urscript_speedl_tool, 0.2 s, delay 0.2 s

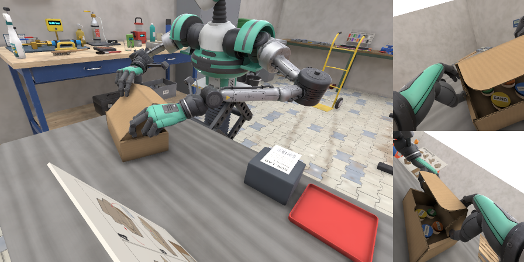R -227 281 721, -9 80 -59, -13 -60 -79, 61, tips 14 10 124, 25 87 125, 6 84 125, -10 40 66, -21 39 60. L -131 320 531, -51 86 9, 78 41 47, 37, tips 19 -27 123, 23 -79 125, 7 -79 125, -10 -41 65, -21 -39 59. Base. Camera 409, 3 49 87, 100 -7 0

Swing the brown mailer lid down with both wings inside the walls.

speedl(in_tool([0.000, 0.000, 0.000, 0.00, 0.00, 0.00]), a=5) # right
rq_move(102) # right
set_thumb([0.000, 0.000, 0.000]) # right
set_index([-0.001, -0.003, -0.005]) # right
set_middle([0.000, 0.000, 0.000]) # right
set_ring([0.000, 0.000, 0.000]) # right
set_little([0.000, 0.000, 0.000]) # right
speedl(in_tool([0.000, 0.000, 0.000, 0.00, 0.00, 0.00]), a=5) # left
rq_move(123) # left
set_thumb([0.000, 0.000, 0.000]) # left
set_index([0.000, 0.000, 0.000]) # left
set_middle([0.000, 0.000, 0.000]) # left
set_ring([0.000, 0.000, 0.000]) # left
set_little([0.000, 0.000, 0.000]) # left
set_base([0.000, 0.000, 0.00])
